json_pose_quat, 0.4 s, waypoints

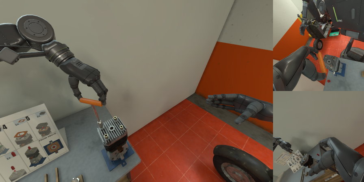R 279 -353 371, 1 98 -17, 100 -2 -6, 96, tips 15 -12 123, 21 106 124, 4 106 125, -13 107 122, -28 104 102. L 370 102 396, -4 0 -100, 31 95 -1, 67, tips 15 -5 124, 24 -98 124, 6 -77 124, -10 -43 56, -22 -42 51. Base. Camera 76 -15 638, 79 -12 -61, -15 -99 0
{"right": {"position": [0.279, -0.353, 0.371], "rotation": [0.467, -0.560, -0.523, -0.441], "gripper": 0.096, "thumb": [0.015, -0.012, 0.123], "index": [0.021, 0.106, 0.124], "middle": [0.004, 0.106, 0.125], "ring": [-0.013, 0.107, 0.122], "little": [-0.028, 0.104, 0.102]}, "left": {"position": [0.370, 0.102, 0.396], "rotation": [0.021, -0.157, -0.987, 0.002], "gripper": 0.067, "thumb": [0.015, -0.005, 0.124], "index": [0.024, -0.098, 0.124], "middle": [0.006, -0.077, 0.124], "ring": [-0.010, -0.043, 0.056], "little": [-0.022, -0.042, 0.051]}, "base": [0.000, 0.000, 0.000]}

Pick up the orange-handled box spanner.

{"right": {"position": [0.279, -0.353, 0.370]}, "left": {"position": [0.370, 0.101, 0.390], "gripper": 0.054, "thumb": [0.018, -0.025, 0.123], "index": [0.022, -0.076, 0.126], "middle": [0.006, -0.080, 0.124]}}
